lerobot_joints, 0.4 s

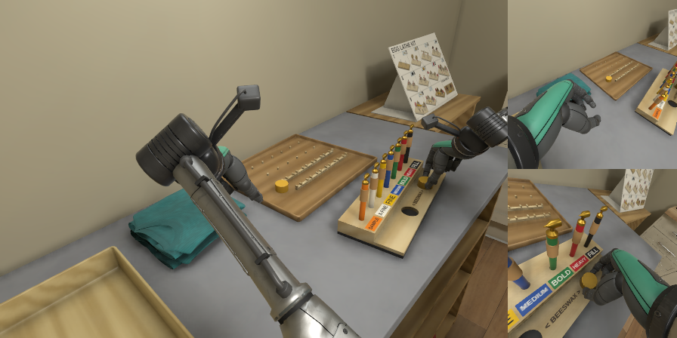R joints 141 47 -101 131 78 -106 142, 498 -151 38, 22 13 -97, 51 -86 -1, 19, tips 15 23 124, 14 69 125, 7 46 63, -10 43 56, -22 42 51. L joints 133 64 -82 66 126 -85 2, 610 336 194, -19 -54 -82, -94 35 -1, 8, tips 15 -31 124, 16 -63 125, 6 -44 74, -10 -40 66, -22 -39 60. Torso joints 70. Base. Camera 255 637 489, 66 -57 -48, -68 -73 -7
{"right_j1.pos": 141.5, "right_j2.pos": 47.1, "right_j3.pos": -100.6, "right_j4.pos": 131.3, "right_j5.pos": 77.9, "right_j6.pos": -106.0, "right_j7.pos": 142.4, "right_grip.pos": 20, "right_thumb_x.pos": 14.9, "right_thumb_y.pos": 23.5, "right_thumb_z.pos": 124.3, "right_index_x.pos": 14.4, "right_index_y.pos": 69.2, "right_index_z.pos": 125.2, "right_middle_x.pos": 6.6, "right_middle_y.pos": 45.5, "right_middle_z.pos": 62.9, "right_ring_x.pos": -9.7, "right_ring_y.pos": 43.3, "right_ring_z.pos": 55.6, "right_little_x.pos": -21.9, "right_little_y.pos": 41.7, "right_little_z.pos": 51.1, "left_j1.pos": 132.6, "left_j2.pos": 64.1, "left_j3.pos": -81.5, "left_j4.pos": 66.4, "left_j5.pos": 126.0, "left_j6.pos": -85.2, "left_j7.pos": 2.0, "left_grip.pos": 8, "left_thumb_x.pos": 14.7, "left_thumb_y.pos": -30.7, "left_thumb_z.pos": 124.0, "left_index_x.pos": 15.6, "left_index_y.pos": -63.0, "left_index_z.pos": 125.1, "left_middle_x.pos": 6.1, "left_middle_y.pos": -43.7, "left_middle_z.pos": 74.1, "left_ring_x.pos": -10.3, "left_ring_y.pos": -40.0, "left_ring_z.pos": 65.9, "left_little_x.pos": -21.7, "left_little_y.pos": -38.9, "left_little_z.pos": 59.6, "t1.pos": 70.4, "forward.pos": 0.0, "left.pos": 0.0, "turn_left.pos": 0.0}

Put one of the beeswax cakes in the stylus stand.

{"right_j1.pos": 141.1, "right_j2.pos": 47.2, "right_j3.pos": -100.9, "right_j4.pos": 131.4, "right_j5.pos": 77.3, "right_j6.pos": -105.7, "right_j7.pos": 142.4, "right_grip.pos": 4, "right_thumb_x.pos": 15.8, "right_thumb_y.pos": 35.5, "right_thumb_z.pos": 121.3, "right_index_x.pos": 16.0, "right_index_y.pos": 58.5, "right_index_z.pos": 122.8, "right_middle_x.pos": 6.6, "right_middle_y.pos": 44.8, "right_middle_z.pos": 63.6, "right_ring_x.pos": -9.8, "right_ring_y.pos": 43.5, "right_ring_z.pos": 55.4, "right_little_x.pos": -21.6, "right_little_y.pos": 41.7, "right_little_z.pos": 51.1, "left_j1.pos": 132.6, "left_j2.pos": 64.1, "left_j3.pos": -81.5, "left_j4.pos": 66.4, "left_j5.pos": 126.0, "left_j6.pos": -85.2, "left_j7.pos": 2.1, "left_grip.pos": 8, "left_thumb_x.pos": 14.9, "left_thumb_y.pos": -31.0, "left_thumb_z.pos": 124.1, "left_index_x.pos": 15.2, "left_index_y.pos": -63.4, "left_index_z.pos": 125.0, "left_middle_x.pos": 5.9, "left_middle_y.pos": -43.3, "left_middle_z.pos": 73.6, "left_ring_x.pos": -10.4, "left_ring_y.pos": -40.1, "left_ring_z.pos": 66.1, "left_little_x.pos": -20.7, "left_little_y.pos": -38.6, "left_little_z.pos": 59.5, "t1.pos": 70.4, "forward.pos": -0.1, "left.pos": 0.0, "turn_left.pos": 0.0}
